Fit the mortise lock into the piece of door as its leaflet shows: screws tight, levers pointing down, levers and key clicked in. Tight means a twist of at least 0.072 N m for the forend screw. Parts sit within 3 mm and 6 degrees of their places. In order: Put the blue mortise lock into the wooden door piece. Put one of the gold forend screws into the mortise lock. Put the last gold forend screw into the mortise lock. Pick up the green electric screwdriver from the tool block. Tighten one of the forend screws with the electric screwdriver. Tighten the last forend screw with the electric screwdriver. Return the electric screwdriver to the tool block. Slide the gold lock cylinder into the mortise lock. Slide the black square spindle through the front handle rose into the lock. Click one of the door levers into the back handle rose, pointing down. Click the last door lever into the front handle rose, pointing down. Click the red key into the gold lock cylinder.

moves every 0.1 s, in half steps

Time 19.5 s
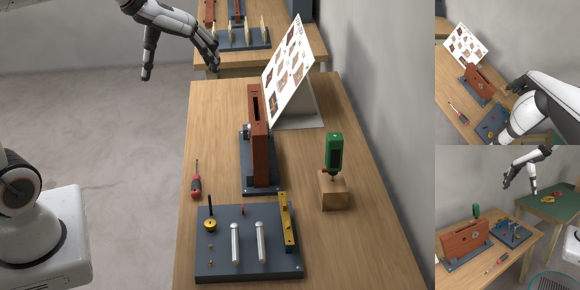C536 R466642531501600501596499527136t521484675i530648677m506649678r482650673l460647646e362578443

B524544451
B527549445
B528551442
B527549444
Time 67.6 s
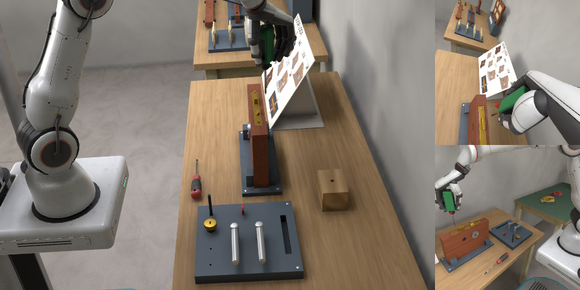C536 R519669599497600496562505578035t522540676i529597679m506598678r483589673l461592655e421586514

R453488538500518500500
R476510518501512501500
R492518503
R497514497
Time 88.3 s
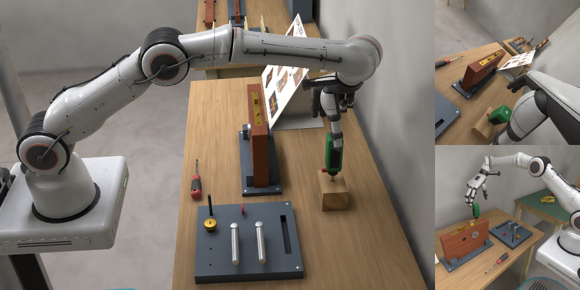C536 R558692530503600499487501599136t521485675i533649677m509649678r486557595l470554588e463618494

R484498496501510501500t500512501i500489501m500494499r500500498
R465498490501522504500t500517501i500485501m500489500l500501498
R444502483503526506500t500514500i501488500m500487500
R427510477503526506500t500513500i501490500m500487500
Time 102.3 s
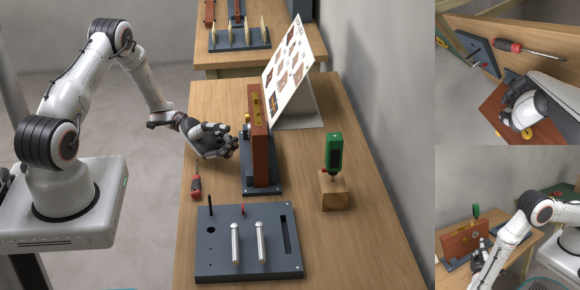C536 R490723573575451456533586462019t522546676i533585678m509587677r486557593l470556584e416637570

R488504442544514456500t501511497i499496498m500494498r500500496l501500496
R488506439544514456500t500499500i500501500m500501500r500500501l500499500
R488504439545514455500m500502501r500500502l500500501
R488504442547514456500
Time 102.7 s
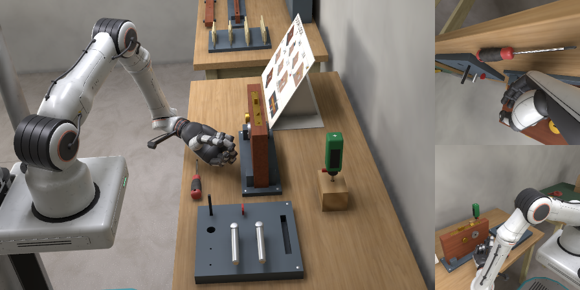C536 R486724559551449431559579485016t522549676i533585677m509586677r486557593l470555584e419637569

R486502443545514458500
R486502443544514456500
R486502443544514456500
R486502443544514456500
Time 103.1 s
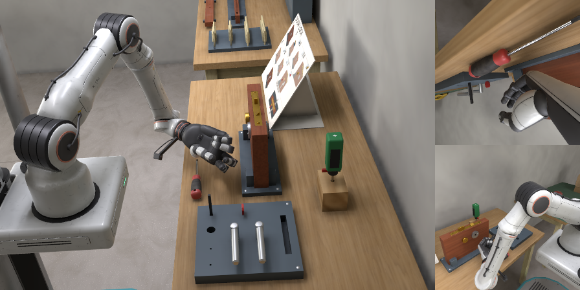C536 R482726544525465410584555502019t522546676i533586678m509586678r486557594l470556584e422632566

R485502448544514456500
R486502449545514455500
R486500449545516455500
R487500453544516456500
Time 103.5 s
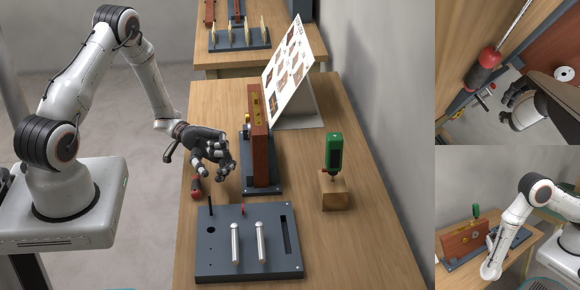C536 R478728532507493400597522505019t522546676i533586678m509586678r486557594l470556584e424625561

R489502458544514456500
R492506460534510466500
R494510466520506480500
R499510473509504492500
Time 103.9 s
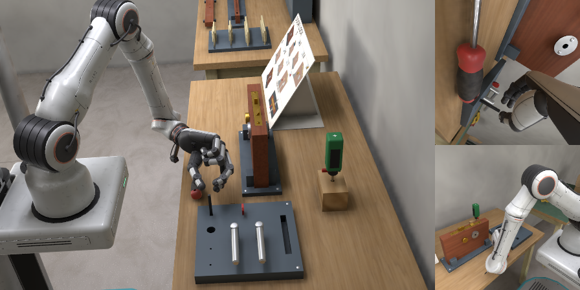C536 R476730525501513401600501501019t522546676i533586678m509586678r486557594l470556584e425619557

R500508480
R499506487
hold
hold
hold
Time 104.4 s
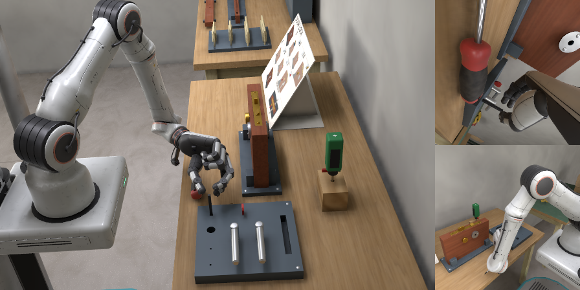C536 R476732523500514401600500500019t522546676i533586678m509586678r486557594l470556584e426620557

hold
R500510486
R500518475500498500500t500502500i500499500m500498500
R500518472t500504500i500496500m500495500
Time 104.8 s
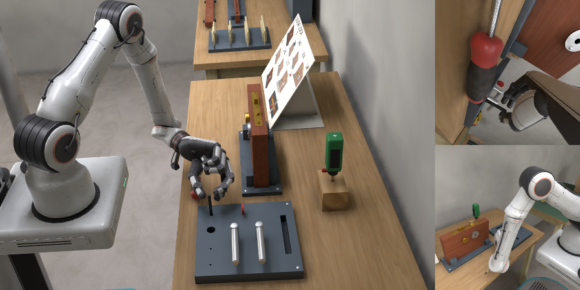C536 R476735519501514401600500501017t522547676i533586678m509585678r486557594l470556584e427621557

R500512477
R500506486t500504500i500496500m500495500
Rt500503500i500496500m500495500
Rt499503500i500496500m500495500
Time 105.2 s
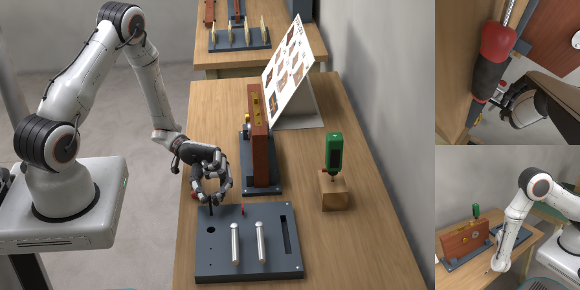C536 R477736517501514401600500501007t522551676i533581678m509579678r486557594l470556584e428622557

Rt499503500i500496500m500495500
Rt500499500i500496500m500500499
Ri500495500m500501499
Rt500507498i500498499m500496498r500500499
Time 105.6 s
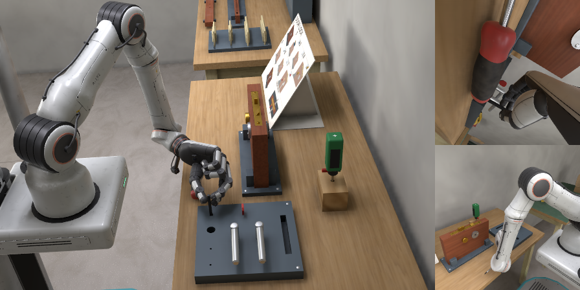C536 R477736517501514401600500501006t522550677i534577678m509578678r486557594l470556584e428622557

Rt501518494i499495497m499491497r500500496l501500497
Rt502528490i497491495m499487494l501501496
R499494499t503528490i497489495m499487494r500500496
R499474499r500500496l501501496
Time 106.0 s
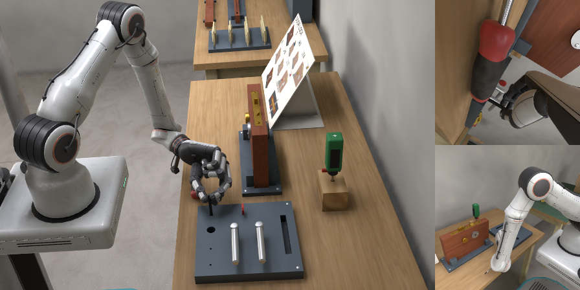C536 R477736517501514401600500501002t522553676i533577677m509577677r486557590l470556581e428622557

R499454499t503526491r500500496
R499446499m498486493r500501496l501501497
R500450500503502497500r500501496l500501497
R501462507511508489500
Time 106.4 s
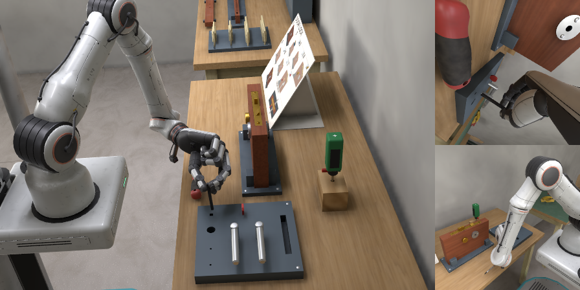C536 R477726517501515401600500501002t522554676i533578677m508576678r486558585l470558577e425613552

R503476514523514480500t502525490r499501496l500501497
R504484527533520473500
R504486538541526468500r499501497l500501497
R504486547543530466500
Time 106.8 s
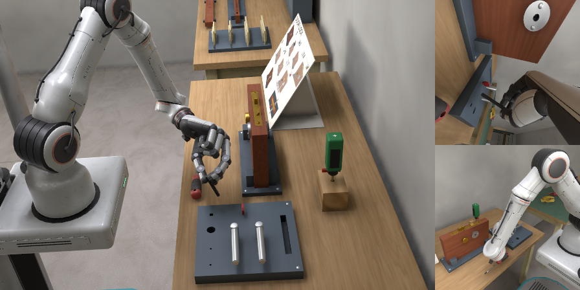C536 R477723524493539408597482485002t522554676i533578677m508576678r486558581l469559574e423607547

R504486552543532466500r500502498
R504488555543532466500
R503488557541532465500
R501486558541534465500
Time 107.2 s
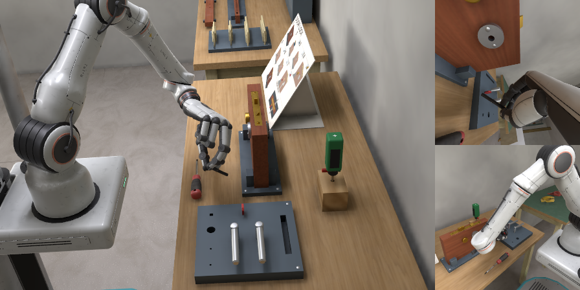C536 R478722539487572431580467451002t522554676i533578677m508576678r486560580l469559572e422603544

R500486559541534468500
R501488558540536469500
R501488561540538469500
R500486562540540469500
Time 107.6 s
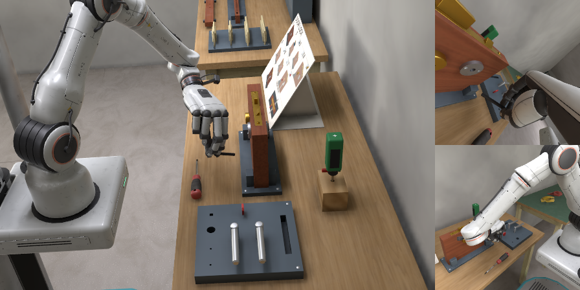C536 R478721552491589456558468425002t522554676i533578677m508576678r486560580l469559572e420600541

R497486559538540470500
R497486557537540472500
R497488554535542473500
R498488544535542476500
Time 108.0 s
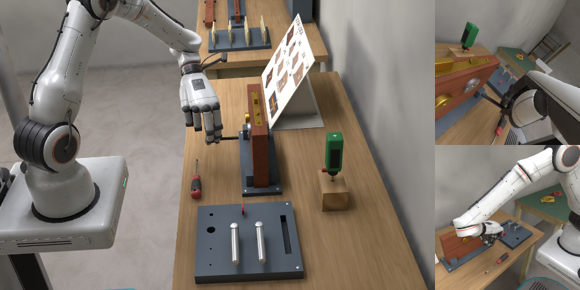C536 R478719568505599485521485404002t522554676i533578677m508576678r486560580l469559572e419598540

R500490537534540478500
R506492520527530485500
R511496506517518492500t501525491r499501499
R514498497
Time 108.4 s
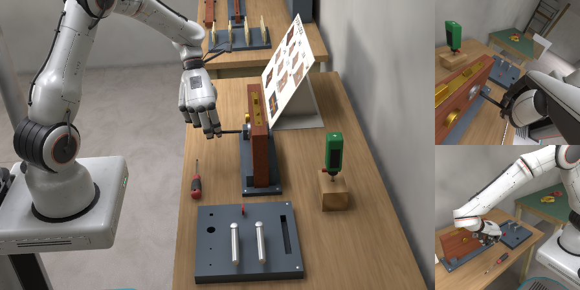C536 R480718573514599499501499400002t522554676i533578677m508576678r486560580l469559572e418595537

R514498497
hold
R503498497500500500500
hold
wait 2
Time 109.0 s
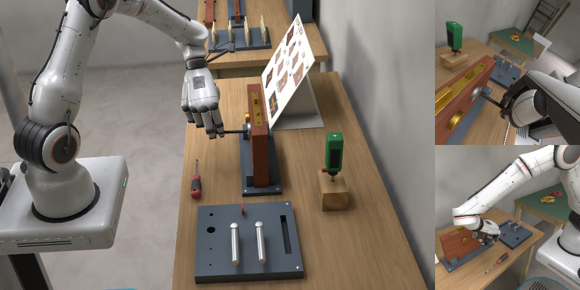C536 R482718573514599500501500400002t521554676i533578677m508576678r485561579l469559572e419596536

R500496500
R504494501499496501500
R508492503497494503500
R508494503496494504500
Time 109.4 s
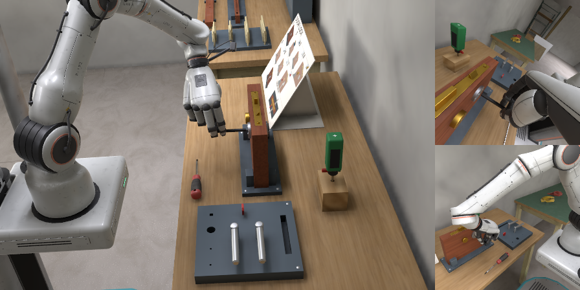C536 R484717574512599499504498400002t521554676i533578677m508576678r485561579l469559572e420596537

R507496501
R506500497
R506502494
R506504494t501525490m500485492
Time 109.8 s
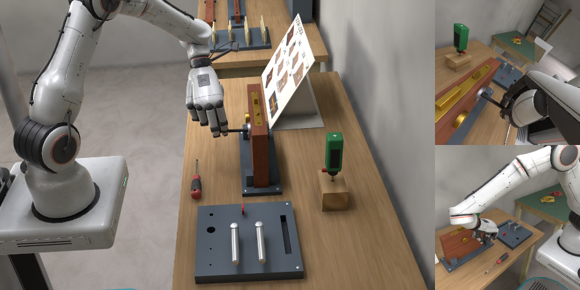C536 R485717573511599498505497400002t521554676i533578677m508576678r485561579l469559572e421597538

R507502496
R507498499
R508496500
R510498499
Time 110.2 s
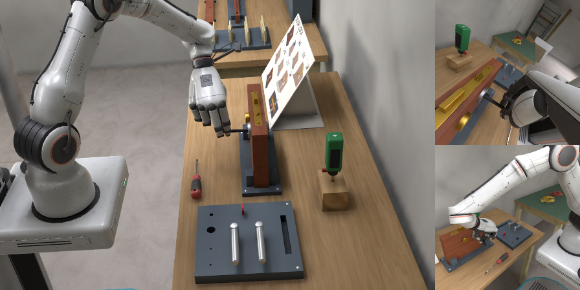C536 R487717573512599498505498400002t522554676i533578677m510576678r485561579l469559572e422598538

R510498499
R508498497
R508498497
R508498497
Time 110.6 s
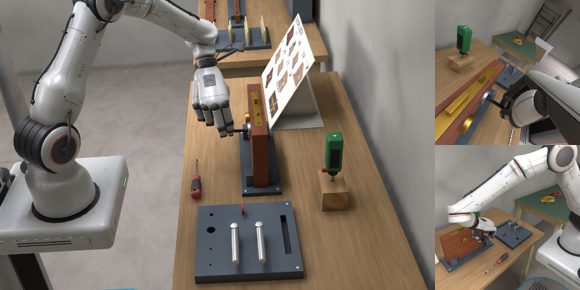C536 R490717573512599498505497400002t522554676i533578677m510576678r485561579l469559572e423599538

R508498497
R508498500
R508498500
R508498497
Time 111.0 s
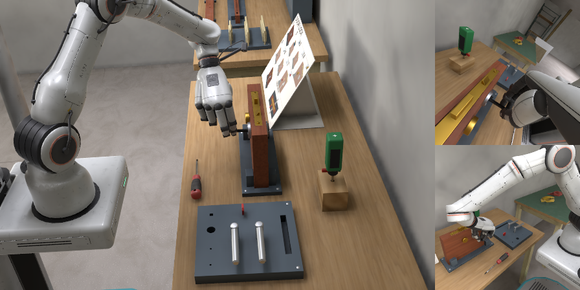C536 R492717573511599498505497400002t522554676i533578677m510576677r485561579l469559572e424600538

R506498497
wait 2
R500498497
hold
R507498499
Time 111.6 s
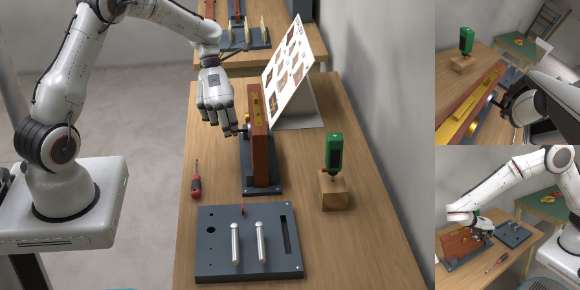C536 R493717573512599498505498400002t522554676i533578677m510576677r485561579l469559572e425600538

R518498499
R530498499
R531498497
R524498499t500514495i499494498m498491496
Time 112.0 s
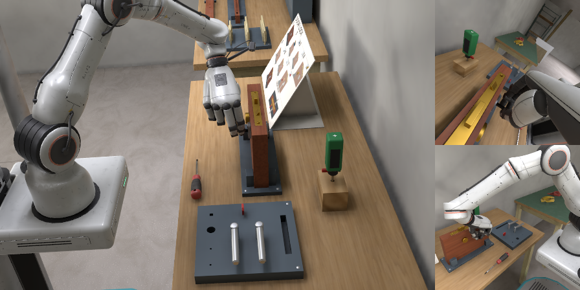C536 R498717573511599498505497400002t522554676i533578677m510576677r485561579l469559572e427602539

R511498497t500501500i500499500m500499500l500500501
Rt500499500i500501500m500501500l500500501
Rt500499500i500502500m501502500l501500500
R499498499t500499499m500502499l501500500
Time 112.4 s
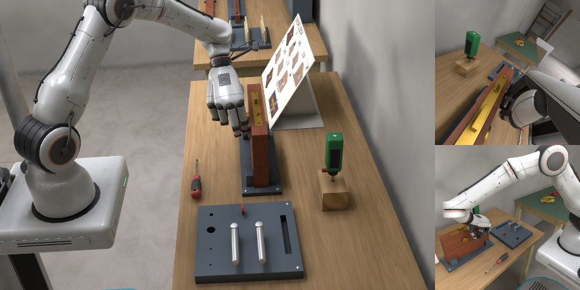C536 R500717573512599498505498400006t522551677i533579678m510578678r485561579l468559573e428603539

Rt500498500i500503500m500502500
Rt500495500i500506500m500508500r500499502l500499502
Ri500507500r501497509l500499505
R487498499t500498500i500506500m499505500r500499507l501498505
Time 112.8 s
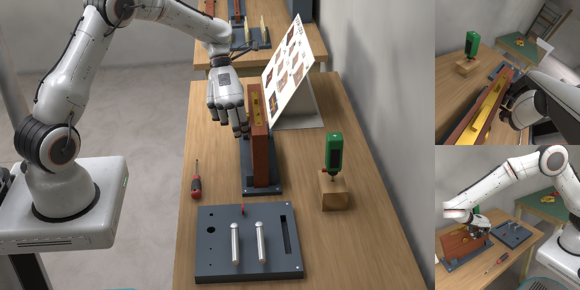C536 R500717573512599498505498400016t522547677i533585677m510585678r486559582l468558575e428603539

R465498498i500504501r500499504l502498508
R448496498i500500501r500500503l501498506
R445496498l500500504
R459498504i500498500r500500503l500500503
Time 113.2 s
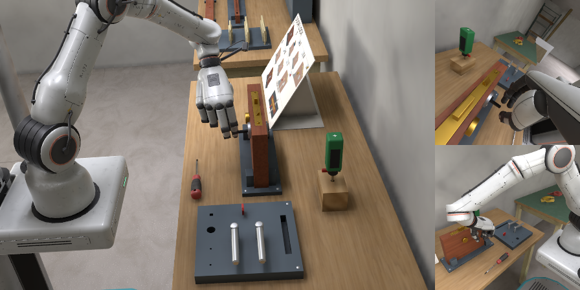C536 R491717573512599498505498400018t522547676i533587678m509586678r486558589l469556582e424599538

R479502524r500500503
R501502530r500500503
R515502518r500500503l501499501
R523500503501500501500r500499502
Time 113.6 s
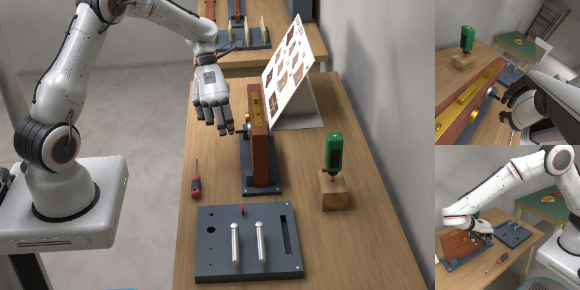C536 R490718578512599498505497400018t522547676i533586678m509586678r486558592l469556584e424602541

R525498497
R520498497r500499501
R513498499
hold
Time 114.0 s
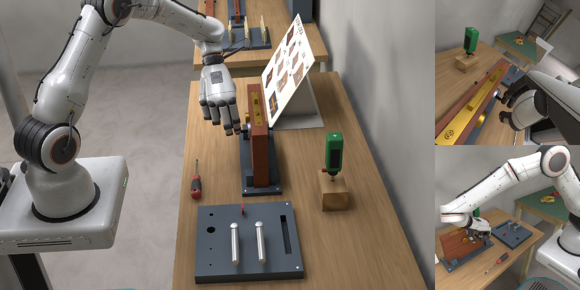C536 R494718578511599498505498400018t522547676i533586678m509586678r486557594l470555585e426603541

R500498497
hold
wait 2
R500498497
R501498499
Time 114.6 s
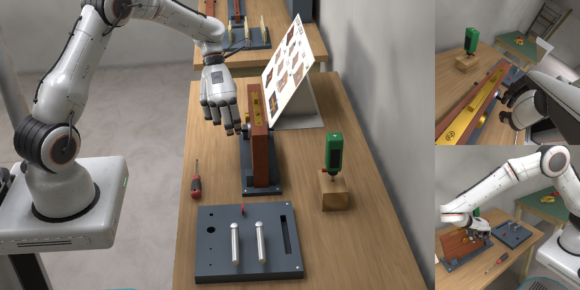C536 R495718578511599498505498400018t522547676i533586678m509586678r486557594l470555585e426603541

hold
R496496499
R486492497
R477486494499498501500t500497500i500503500m500503500
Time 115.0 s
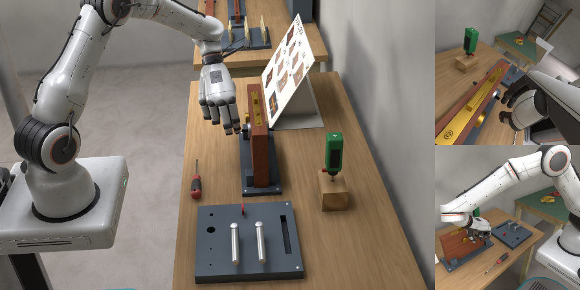C536 R493717578511599498505498400018t522547676i533586678m509586678r486557594l470555585e426602541

R479482473491490508500t500491500i500508500m500509500
R486478449484480515500i500508500
R490474417477470523500
R493472391472464528500
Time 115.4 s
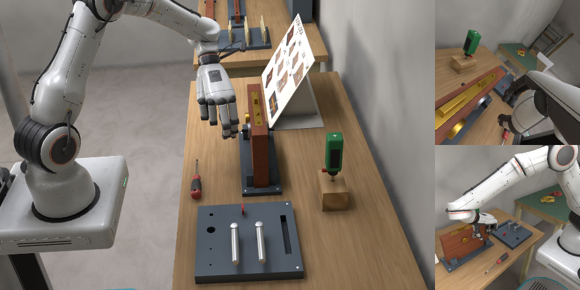C536 R490712564500599487524487404035t521538676i533595678m509595678r486557594l470555585e423598537

R496476377467464530500
R500482376467462530500
R506492376466460531500
R512498376463458531500
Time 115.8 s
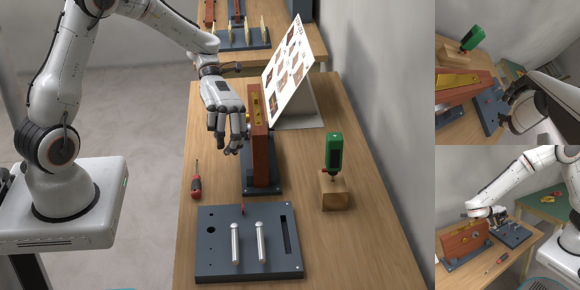C536 R490709536485591462555476420035t521538676i533595678m509595678r486557594l470555585e422592528

R520510381462456532500
R526520390462454532500
R533532403460454534500
R537542415460454534500
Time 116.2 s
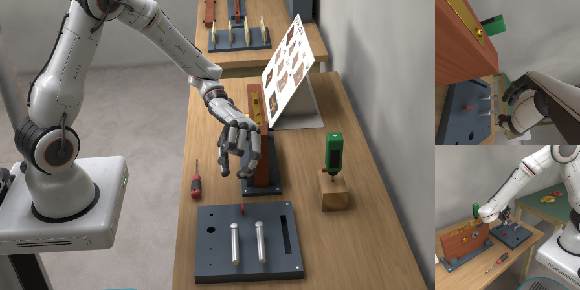C536 R496713512481572433583476450035t521538676i533595678m509595678r486557594l470555585e426592525

R543554432462452532500
R544564442463452534500
R543570458463452534500
R538570468466454531500
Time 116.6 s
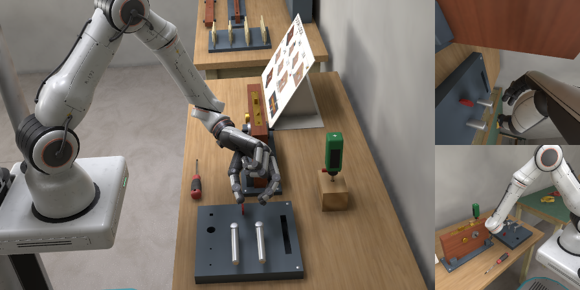C536 R506725500492546411599492487035t521538676i533595678m509595678r486557594l470555585e437602529

R524558476476466521500
R509542477487480513500
R500526483496490504500
R499516487
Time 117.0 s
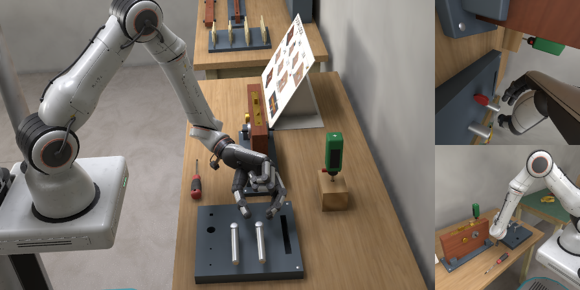C536 R509733496500536407600500500035t521538676i533595678m509595678r486557594l470555585e443609531

R499508493
hold
hold
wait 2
R499510493
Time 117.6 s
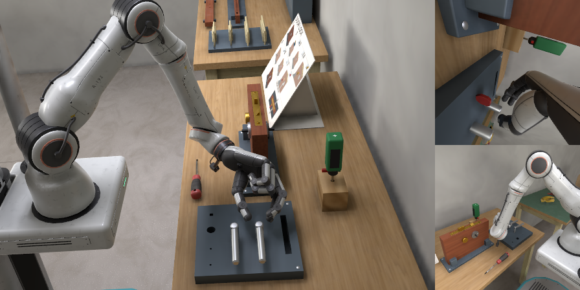C536 R509734496501537407600500501035t521538676i533595678m509595678r486557594l470555585e444609531

R499522487
R497528483
R497526483t500503500i500496500m500497500
R499520484t500508500i500491500m500492500
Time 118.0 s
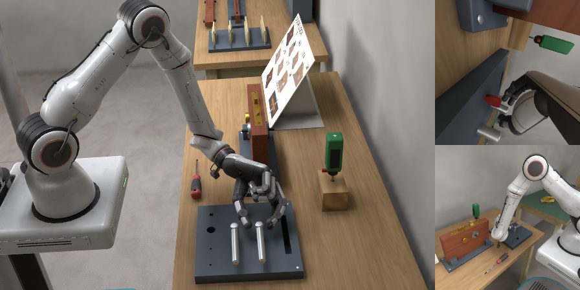C536 R509739493500537407600500500034t522538676i533594678m509594678r486557594l470555585e447613531

R499514487t500505500i500494500m500495500
R499506493503498500500t500504500i500494500m500495500
Rt500503500i500494500m500495500
Rt500504500i500494500
